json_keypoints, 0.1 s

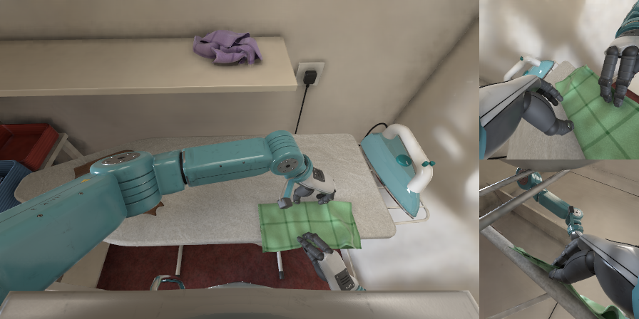R 256 -165 895, 77 40 -50, 44 23 87, 0, tips 15 37 125, 22 50 126, 4 48 126. L 352 -187 936, 0 1 -100, -6 100 1, 47, tips 15 -16 124, 21 -78 126, 4 -78 125. Base. Head 0 54. Camera 109 0 1462, 58 0 -81, 0 -100 0
{"right": {"points": [164.1, -213.3, 954.7, 252.0, -167.3, 886.4, 260.8, -162.8, 903.7], "thumb": [15.3, 36.8, 125.4], "index": [21.7, 50.4, 125.7], "middle": [4.1, 48.0, 125.8]}, "left": {"points": [352.3, -188.1, 1055.6, 350.1, -154.1, 935.8, 354.0, -220.7, 935.4], "thumb": [15.2, -16.1, 124.3], "index": [20.7, -77.9, 125.7], "middle": [4.0, -77.7, 125.5]}, "base": [0.0, 0.0, 0.000], "head": [-0.001, 0.950]}

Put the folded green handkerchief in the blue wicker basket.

{"right": {"points": [164.6, -213.0, 954.6, 252.5, -167.1, 886.3, 261.3, -162.5, 903.7], "thumb": [16.9, 55.3, 118.5], "index": [19.8, 39.2, 121.8], "middle": [4.5, 41.9, 122.9]}, "left": {"points": [352.4, -188.1, 1055.5, 350.1, -154.0, 935.7, 354.0, -220.8, 935.4], "thumb": [15.3, -15.8, 124.3], "index": [20.7, -78.0, 125.7], "middle": [4.1, -77.7, 125.4]}, "base": [0.0, 0.2, 0.000]}
